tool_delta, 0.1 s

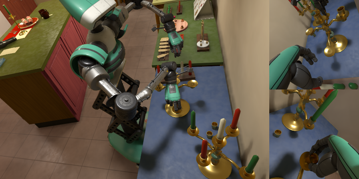R 56 822 652, 2 100 1, -4 1 -100, 21, tips 11 29 124, 24 64 125, 6 65 125, -10 43 56, -22 42 51. L 103 748 1028, 0 100 1, -31 -1 95, 42, tips 16 -18 124, 23 -75 125, 6 -75 125, -10 -40 66, -21 -39 60. Base. Camera 1022, -15 70 70, 98 22 0

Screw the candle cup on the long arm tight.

R499501500500499522485t515527490i498487496m499488495r500500500l500500500 L500500500500500500500t500500500i500500500r500500500l500500500
